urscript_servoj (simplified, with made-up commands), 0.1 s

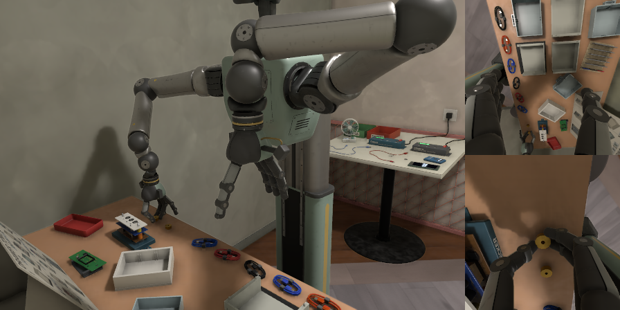R joints 84 65 -124 119 -56 -20 -50, 352 -336 26, -1 -1 -100, -99 -14 1, 16, tips 0 -17 145, 23 11 145, 0 18 147, -23 77 145. L joints 141 61 -127 127 -84 23 -30, 414 322 349, 1 1 -100, 100 0 1, 126, tips 0 76 145, 23 -74 147, 0 -74 147, -23 -74 147. Torso joints 814. Base. Camera 812 806 645, -57 -77 -30, -79 61 -5
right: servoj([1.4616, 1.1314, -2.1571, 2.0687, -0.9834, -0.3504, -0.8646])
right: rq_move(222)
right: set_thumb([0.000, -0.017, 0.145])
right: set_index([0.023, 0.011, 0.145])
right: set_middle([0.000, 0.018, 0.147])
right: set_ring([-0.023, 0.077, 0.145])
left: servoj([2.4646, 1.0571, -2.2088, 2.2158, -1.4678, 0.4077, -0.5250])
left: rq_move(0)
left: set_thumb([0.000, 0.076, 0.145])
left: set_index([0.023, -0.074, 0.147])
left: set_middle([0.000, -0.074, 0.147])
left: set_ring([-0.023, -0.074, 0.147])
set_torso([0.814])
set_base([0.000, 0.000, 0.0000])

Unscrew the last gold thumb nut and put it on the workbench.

right: servoj([1.4430, 1.1246, -2.1600, 2.0521, -0.9613, -0.3568, -0.8788])
right: rq_move(252)
right: set_thumb([0.000, -0.010, 0.143])
right: set_index([0.023, 0.010, 0.145])
right: set_middle([0.000, 0.008, 0.144])
right: set_ring([-0.023, 0.078, 0.145])
set_base([0.000, 0.000, 0.0004])
